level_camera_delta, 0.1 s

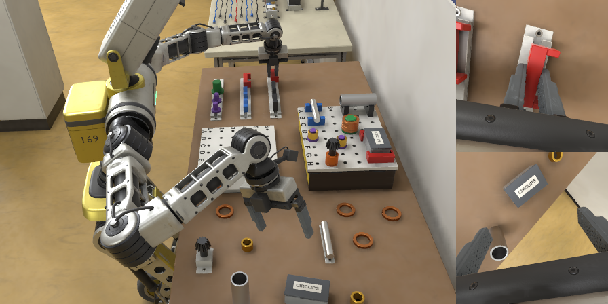R 72 752 700, 30 94 -17, 78 -34 -53, 110. L 121 924 1690, 0 98 21, 100 0 -1, 16. Base. Camera 976, -4 61 79, 100 6 0

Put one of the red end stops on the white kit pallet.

R500500500 L497463469500491500484 B500500500
